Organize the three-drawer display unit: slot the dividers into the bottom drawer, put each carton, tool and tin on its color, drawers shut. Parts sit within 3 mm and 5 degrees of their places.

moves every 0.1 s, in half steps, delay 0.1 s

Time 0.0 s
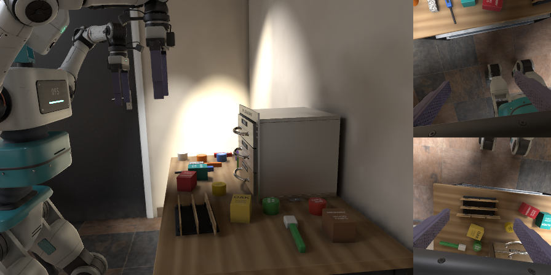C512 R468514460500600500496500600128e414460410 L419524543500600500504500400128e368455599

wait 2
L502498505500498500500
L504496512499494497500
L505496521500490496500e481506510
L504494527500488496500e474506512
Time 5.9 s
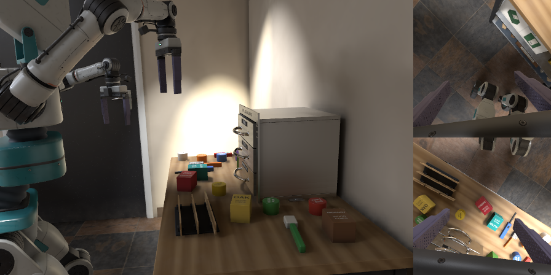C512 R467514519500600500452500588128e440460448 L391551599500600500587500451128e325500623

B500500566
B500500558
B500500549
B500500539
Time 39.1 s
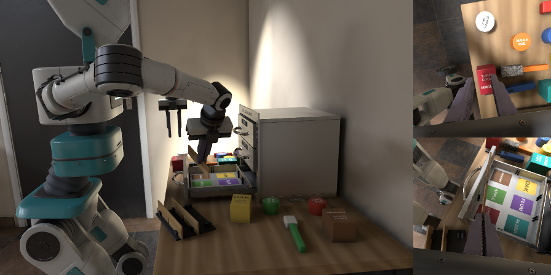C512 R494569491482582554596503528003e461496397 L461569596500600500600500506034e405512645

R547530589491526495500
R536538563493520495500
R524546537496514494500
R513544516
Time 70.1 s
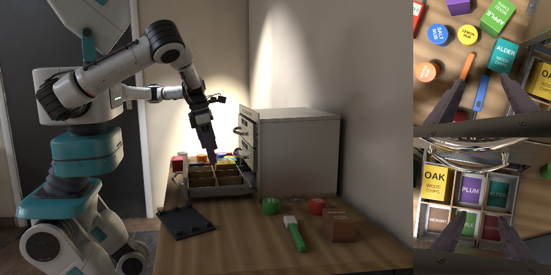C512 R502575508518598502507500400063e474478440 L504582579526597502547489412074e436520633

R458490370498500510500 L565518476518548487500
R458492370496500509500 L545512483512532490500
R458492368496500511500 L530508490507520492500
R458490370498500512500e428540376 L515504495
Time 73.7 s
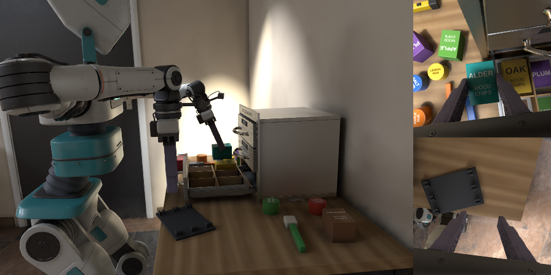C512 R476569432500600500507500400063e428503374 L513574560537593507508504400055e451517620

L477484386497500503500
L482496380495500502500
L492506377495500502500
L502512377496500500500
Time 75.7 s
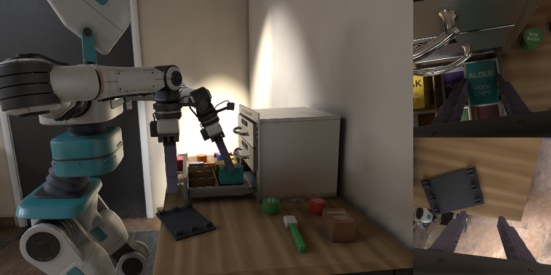C512 R476569432500600500507500400063e428503374 L519582502537593503507500400055e471520572

L500528500
L500524500500500500510
L500514500500500500508
hold
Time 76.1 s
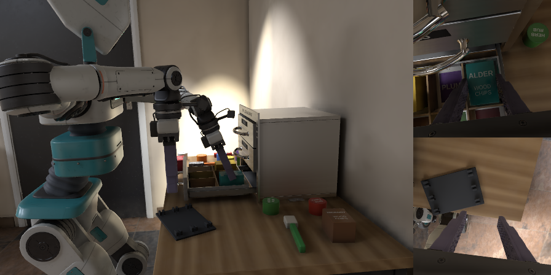C512 R476569432500600500507500400063e428503374 L519588502537593503507500400055e470523572

L500500500
hold
hold
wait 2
L491478501
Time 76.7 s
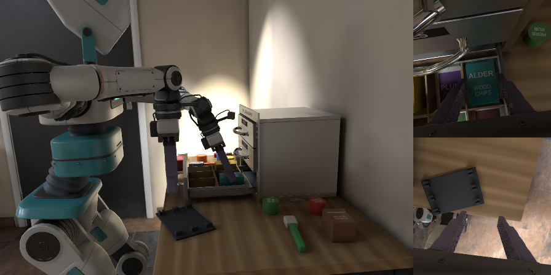C512 R476569432500600500507500400063e428503374 L519589502537593503507500400063e470523572

L482458502500498500511
L476456512497494501500
L472468528494488504500
L466480562491474507500e491504563
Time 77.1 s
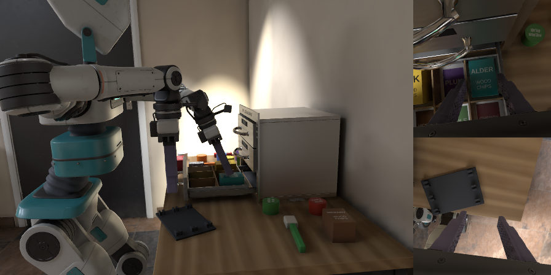C512 R476569431500600500507500400063e428503374 L516582503537593503509499400063e471520574

L454492592488460510500e482516587
L447502610485450511500e471518604
L444506618485446511500e460518609
L442506619487446512500e450518607
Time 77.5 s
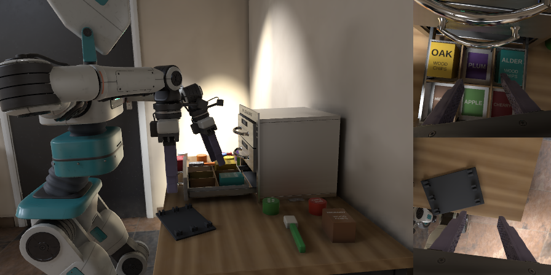C512 R476569432500600500507500400063e427503374 L507580521530595503535492407074e467522592

L440508618486444514500e438520605
L436510617486442514500e430514598
L433514614488440515500
L427516611490438515500
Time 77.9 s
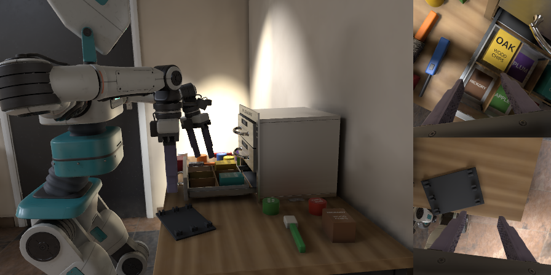C512 R476569432500600500507500400063e427503374 L494581547521598502571487431074e454526615

L422516607490436515500
L420516602492436516500
L425518595492438516500
L434516582495448513500
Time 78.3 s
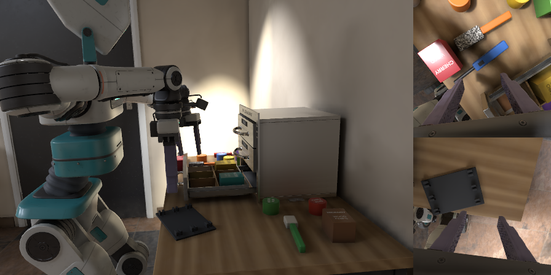C512 R476569432500600500507500400063e427503374 L478584570509600502596492472074e433526633

L445514565498458512500
L462510543499470508500
L477506527499482504500
L488502515499492502500
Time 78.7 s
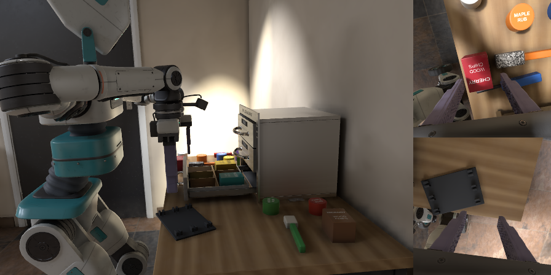C512 R476569432500600500507500400063e427503374 L466587584501600500600499504074e416523641

hold
hold
hold
L502518501
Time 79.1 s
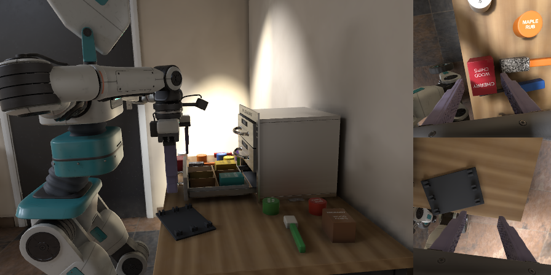C512 R476569432500600500507500400063e428503374 L464587586500600499600500508074e413522642

L503536499
L501540498
L500532500500500500478
L499520502
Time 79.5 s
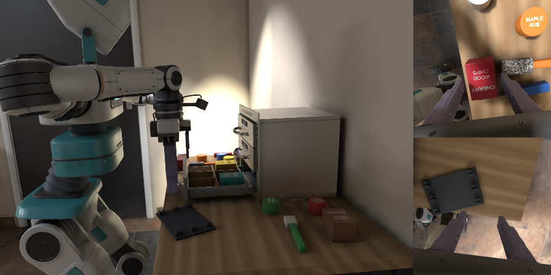C512 R476569432500600500507500400063e428503374 L465593586500600500600500508074e414524642

L502508501
hold
L500500500
hold
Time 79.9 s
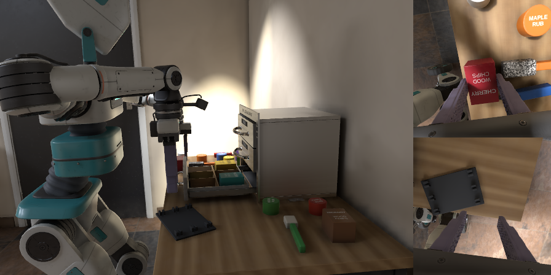C512 R476569432500600500507500400063e428503374 L465596586500600500600500508055e414525642

hold
L500500500500500500496
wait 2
L501484498500498500500
L505466493501496498500
L521458480501488496500
